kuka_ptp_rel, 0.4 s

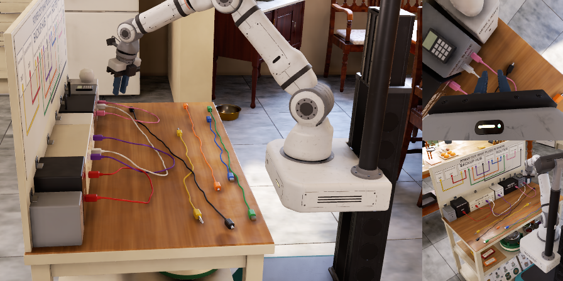R joints 30 38 81 -5 46 18, 638 -350 850, 19 -18 -96, -70 -71 -1, 22. Torso joints 347. Base. Camera 555 1654 1471, -11 -92 -37, -99 11 3

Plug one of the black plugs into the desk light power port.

PTP_REL {A1 0.71, A2 0.29, A3 1.51, A4 -5.30, A5 0.19, A6 19.55}
